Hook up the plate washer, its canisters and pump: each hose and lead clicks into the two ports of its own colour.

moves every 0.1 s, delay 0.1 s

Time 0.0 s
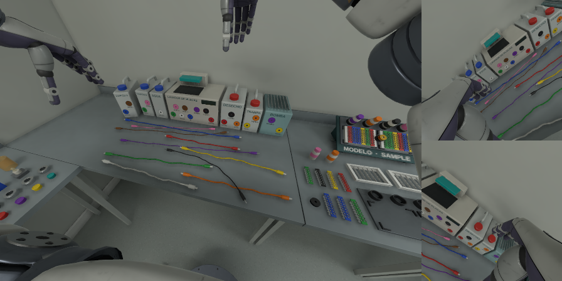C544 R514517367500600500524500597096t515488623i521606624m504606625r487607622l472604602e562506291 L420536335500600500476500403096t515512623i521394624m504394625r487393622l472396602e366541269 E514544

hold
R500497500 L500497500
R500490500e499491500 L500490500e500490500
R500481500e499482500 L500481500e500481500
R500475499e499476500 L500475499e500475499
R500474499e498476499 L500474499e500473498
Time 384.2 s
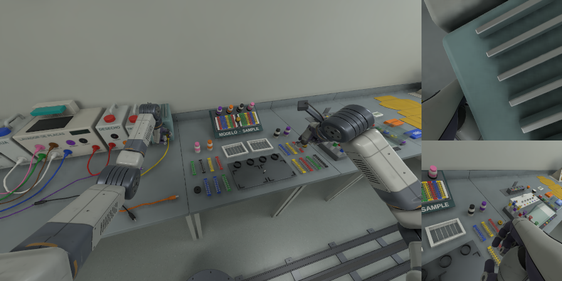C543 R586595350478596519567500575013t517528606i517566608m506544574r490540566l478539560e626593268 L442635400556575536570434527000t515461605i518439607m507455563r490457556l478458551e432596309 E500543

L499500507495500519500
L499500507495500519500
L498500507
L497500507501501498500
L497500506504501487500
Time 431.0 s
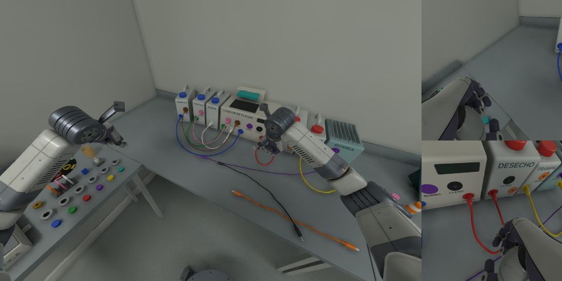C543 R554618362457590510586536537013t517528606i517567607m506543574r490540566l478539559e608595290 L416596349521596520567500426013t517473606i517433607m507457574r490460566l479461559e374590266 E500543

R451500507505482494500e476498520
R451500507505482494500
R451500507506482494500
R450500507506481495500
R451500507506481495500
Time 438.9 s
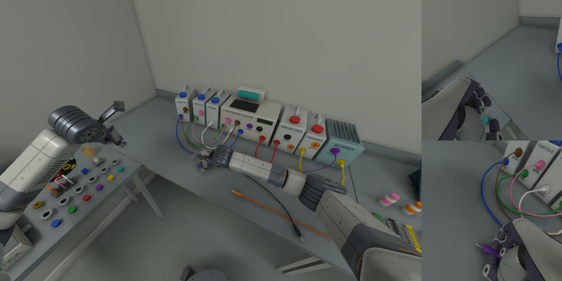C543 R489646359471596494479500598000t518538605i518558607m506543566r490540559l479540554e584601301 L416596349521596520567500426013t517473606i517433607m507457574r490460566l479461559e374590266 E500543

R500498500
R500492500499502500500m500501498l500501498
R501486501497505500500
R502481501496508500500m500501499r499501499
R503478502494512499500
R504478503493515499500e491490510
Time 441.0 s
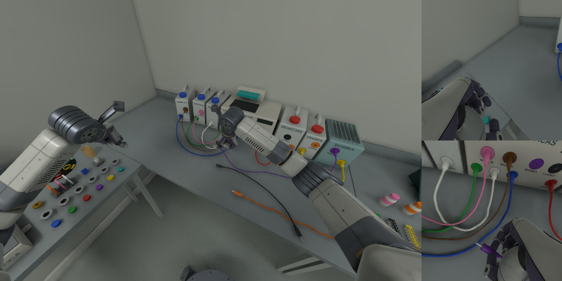C543 R510624370448585490565547560000t518538605i519558607m506545563r490543556l478541551e580594307 L416596349521596520567500426013t517473606i517433607m507457574r490460566l479461559e374590266 E500543

R520498509495519507500
R519498509495518507500
R519498509495518507500
R520498509496519508500
R520498509497519508500
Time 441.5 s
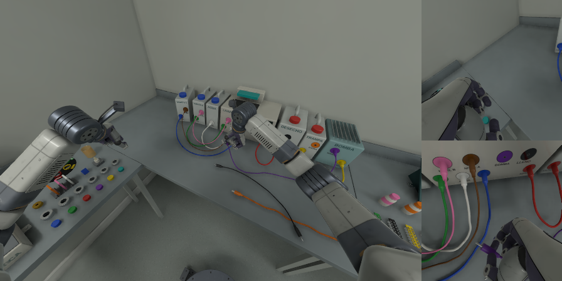C543 R520622375436577501573560533000t517538605i519558607m506545562r490543556l478541551e582595305 L416596349521596520567500426013t517473606i517433607m507457574r490460566l479461559e374590266 E500543

R520498508498519508500
R519499508498519509500
R519499508499519509500
R519498509499518509500
R519499508500518508500
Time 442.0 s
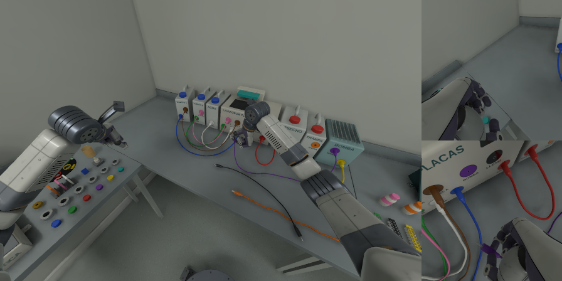C543 R529621380429567521569572506000t517538605i519558607m506545563r490543556l478541551e586598302 L416596349521596520567500426013t517473606i517433607m507457574r490460566l479461559e374590266 E500543

R519499509500519509500e509505492
R518500509501519509500
R517500510501519509500
R515503509502518508500
R512504509502516507500
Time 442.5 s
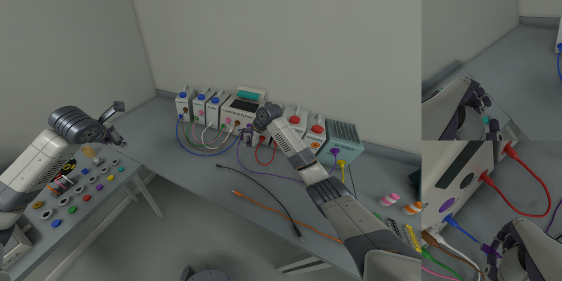C543 R539621386430556544556582485000t517538605i519558607m506545562r490543556l478541551e589602298 L416596349521596520567500426013t517473606i517433607m507457574r490460566l479461559e374590266 E500543

R509504508502512505500
R505503506501508504500
R502503503501505502500
hold
Rt505526481i507472475
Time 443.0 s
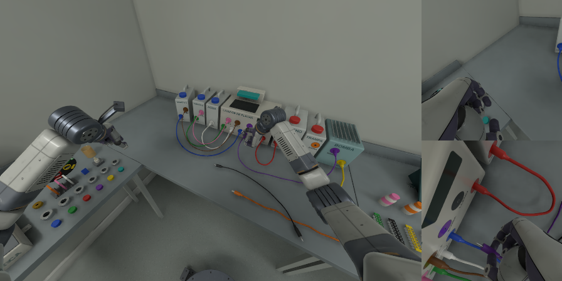C543 R543622390435549559545587478000t517538605i519558607m506545563r490543556l478541551e590605295 L416596349521596520567500426013t517473606i517433607m507457574r490460566l479461559e374590266 E500543

hold
hold
hold
hold
R503500505499499501500
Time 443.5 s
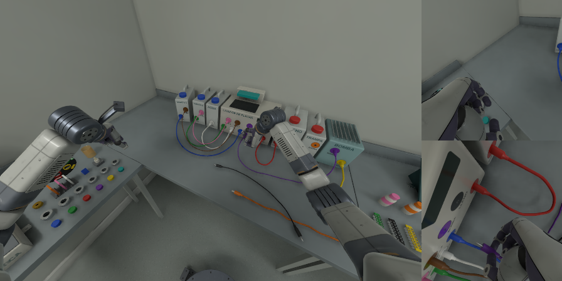C543 R543622390435548559545587478000t518538605i519558607m506545562r490543556l478541551e590605295 L416596349521596520567500426013t517473606i517433607m507457574r490460566l479461559e374590266 E500543

R505499511498498501500
R509499520496496502500
R510499524495495502500
R511499524496496502500
R510499520498497501500
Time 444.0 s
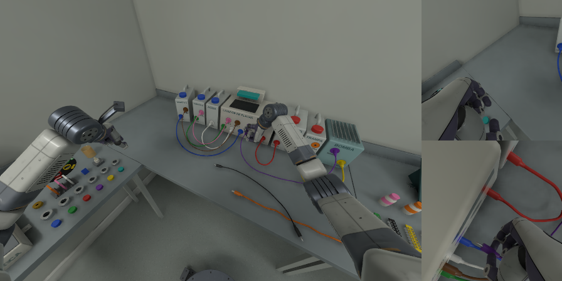C543 R546622397431550553544587475000t518538605i519558607m506545562r490543556l478541551e587600300 L416596349521596520567500426013t517473606i517433607m507457574r490460566l479461559e374590266 E500543

R507499515
R505499510499500500500
R504499506
R503498504499501500500
hold
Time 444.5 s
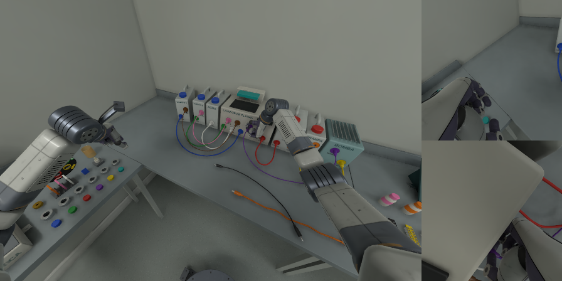C543 R549621403430550550543586474000t518538605i519558607m506545562r490543556l478541551e584593306 L416596350521596520567500426013t517473606i517433607m507457574r490460566l479461559e374590266 E500543

R503499502499501501500
hold
R502500502
hold
hold
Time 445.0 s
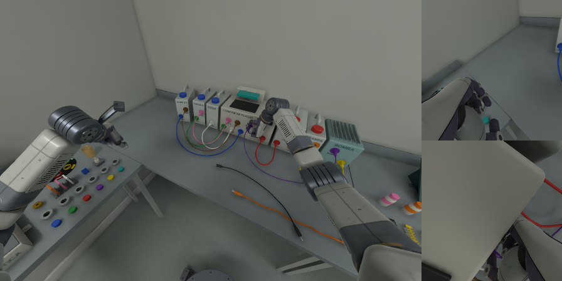C543 R550621404430550550542586473000t517538605i518558607m506545562r490543556l478541551e584593306 L416596350521596520567500426013t517473606i517433607m507457574r490460566l479461559e374590266 E500543

hold
R503499503498500496500
R504499506494501490500
R504498508491502486500
R502498507489503484500
R502498506489503483500
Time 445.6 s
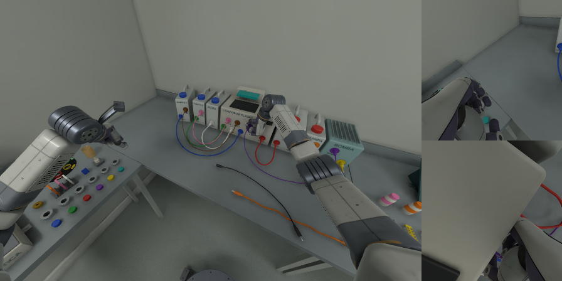C543 R550622405436561547551579467000t517538605i518558607m506545562r490543556l478541551e580587310 L416596350521596520567500426013t517473606i517433607m507457574r490460566l479461559e374590266 E500543

R502499506489503483500
R503499506493503490500t506525482i508471474
R504499506500502503500
R505500506506501513500
R506500505509500517500
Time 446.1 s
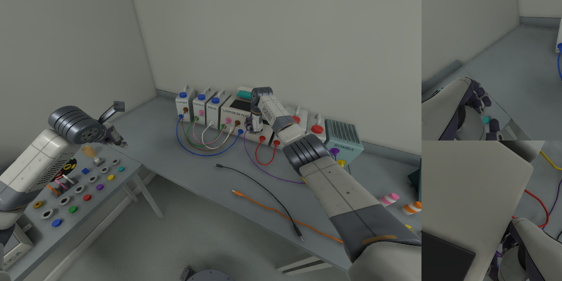C543 R551622405449576540561564454000t516539605i518560607m506545562r490543556l478541551e570576317 L416596350521596520567500426013t517473606i517433607m507457574r490460566l479461559e375590266 E500543

R506500505510500517500
R505500505510500517500t506525479i507470476
R505500506
R505499506499500498500
R504499506494500488500
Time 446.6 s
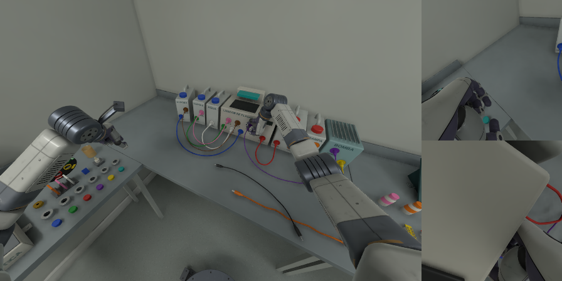C543 R550621406432555549542584465000t515540604i518560607m506545562r490543556l478541551e580588311 L416596350521596520567500426013t517473606i517433607m507457574r490460566l479461559e374590266 E500543

R503499507492500483500
hold
R504500505501500502500
R505500504507500513500
R505500504509500517500
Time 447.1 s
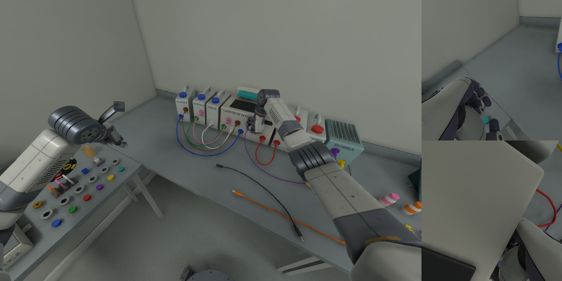C543 R551621406441567544553574458000t515540604i518560607m506545562r490543556l478541551e575581314 L416596350521596520567500426013t517473606i517433607m507457574r490460566l479461559e375590266 E500543

R505500504508500513500
R504499505505500507500
hold
hold
hold
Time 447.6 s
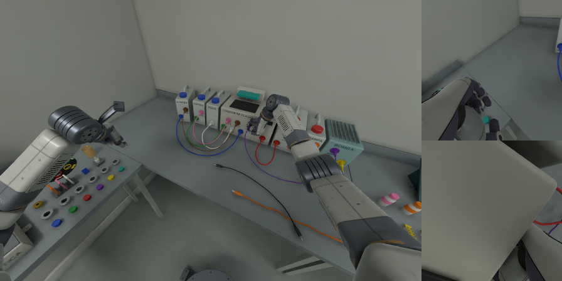C543 R551621407430551550539586466000t514540604i518560607m506545562r490543556l478541551e580588310 L416596350521596520567500426013t517473606i517433607m507457574r490460566l479461559e374590266 E500543

R500501499500500500500
R499500497
R499500498500500500500
R499499498
hold
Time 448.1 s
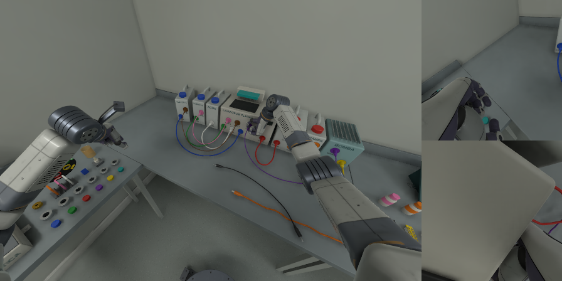C543 R550621405430551550539586466000t516540605i519560607m506545562r490543556l478541551e580589309 L416596349521596520567500426013t517473606i517433607m507457574r490460566l479461559e374590265 E500543

hold
hold
R500500499
hold
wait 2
Rt504516489i504479488
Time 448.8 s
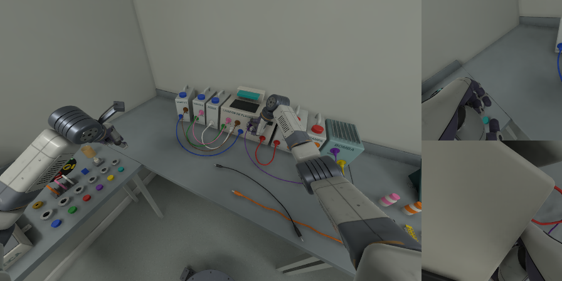C543 R550621406430551550539586466000t516540605i519560607m506545562r490543556l478541551e580589309 L416596349521596520567500426013t517473606i517433607m507457574r490460566l479461559e374590266 E500543

Rt501503498i501496498
R499499499t500498500i500501500
Rt500497500i500504500
Rt500492500i499507499m500499502r500499501l500499501
Rt501488502i499508499m500499505r500499502l500499504
Rt501491503i498507500m500499506r500498506l500499503
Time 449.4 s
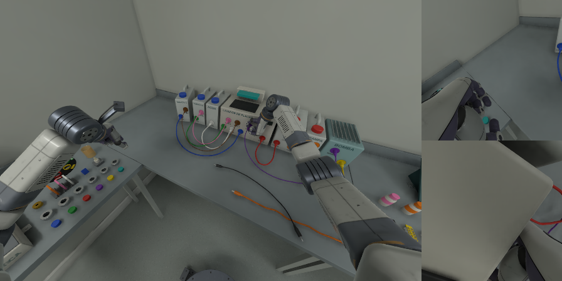C543 R550621405430551550539586466004t516535605i518564608m506545563r490543556l478541551e580589309 L416596349521596520567500426013t517473606i517433607m507457574r490460566l479461559e374590266 E500543

Rt501496501i499500500m500500506r500499504l501499506
Rm500500506r500497504
Ri500497500m500500505r500498503l501499504
Rr500499503
Rm500500502r500500502
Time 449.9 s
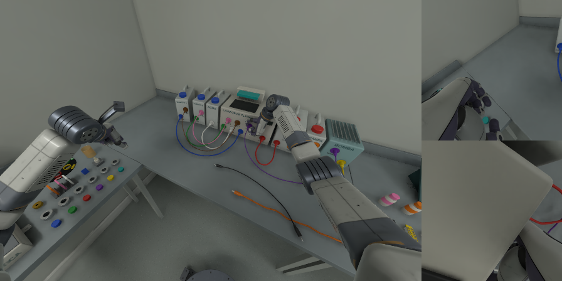C543 R550621405430551550539586466014t517527606i517567607m506544572r490539562l479539558e580589309 L416596349521596520567500426013t517473606i517433607m507457574r490460566l479461559e374590266 E500543

R501499498r500500502
R503496494r500500502
R505491488r500501501
R506485481501499499500r500501501
R507480476503498498500
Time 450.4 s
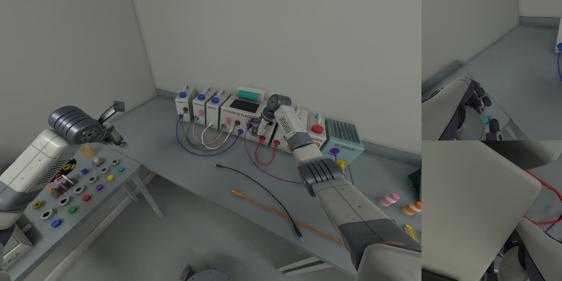C543 R551619403430551550539586466014t517527606i517567608m506544574r490539565l479539559e582591307 L416596349521596520567500426013t517473606i517433607m507457574r490460566l479461559e374590266 E500543

R510478475505495496500
R515479478507493493500
R520482483509491490500
R523485487510489489500
R524487489510488488500
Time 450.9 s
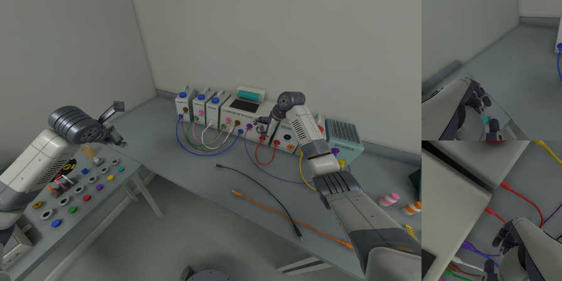C543 R558609392431553550549584479014t517527606i517567608m506544574r490540566l479539559e593595300 L416596349521596520567500426013t517473606i517433607m507457574r490460566l479461559e374590266 E500543

R524487488510487487500 L502500499
R522487487509487486500 L508501497500502500500
R520488486508487486500 L516501495500504500500
R518490485508487486500 L527503491500506500500
R517490484508487486500 L538503488500508500500
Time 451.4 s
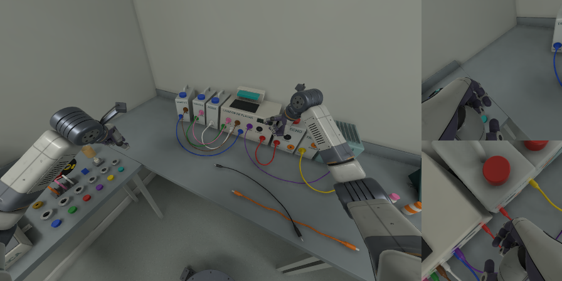C543 R569603386434561544569572505014t517527606i517567608m506544574r490540566l479539559e605594293 L419597348522596519565500424013t517473606i517433607m507457574r490460566l479461559e375591266 E500543

R516491483507487486500e523492483 L547505485500511500500
R515491482506487485500 L552505483500512500500
R513493481505487485500 L554505482500513500500
R511493480504487485500 L555505482499513500500
R510494480504486485500 L556505482499513500500e520503526
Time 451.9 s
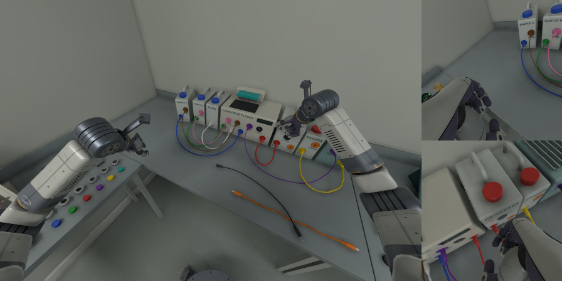C543 R577599377442572537581550530014t517527606i517567608m506544574r490540566l479539559e616591285 L442599341525596515551501414013t517473606i517433607m507457574r490460566l479461559e382597274 E500543

R509495479503486485500 L556505482500513500500e520499527
R509496478502486485500 L555505482500513500500e520494528
R508495477502486485500 L556506482500513499500e523494529
R507496477502486485500 L556505482500512499500e526491531
R506498477501486485500 L553505483499512500500e531497528
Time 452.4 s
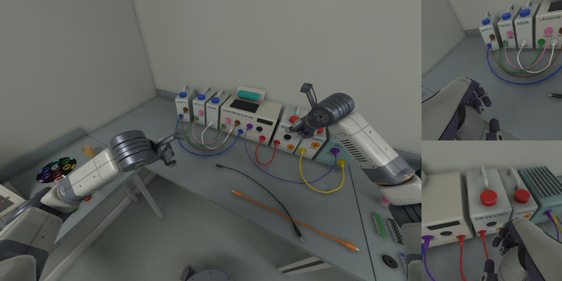C543 R582596366455584529582526551014t517527606i517567608m506544574r490540566l479539559e625586276 L470601332527596509530501405013t517473606i517433607m507457574r490460566l479461559e394596288 E500543

R505498477500487485500 L546504485499511500500e529496524
R504498477500487485500 L539504487499509500500e523493521
R503499479500488487500 L527502491500506499500e516494514
R502500482500490489500 L516501495500504499500
R502500487499493492500
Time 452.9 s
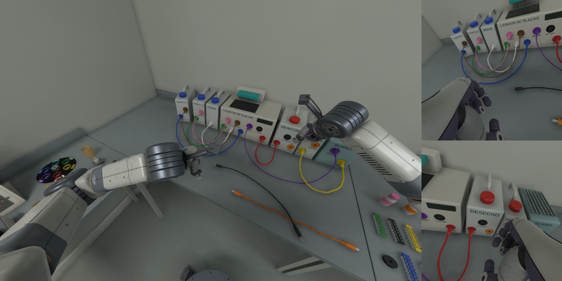C543 R585596354472594522572505569014t517527606i517567608m506544574r490540566l479539559e632580267 L492603324528596504514500401013t517473606i517433607m507457574r490460566l479461559e406594299 E500543

R501500492499496495500
L500500500
hold
hold
hold
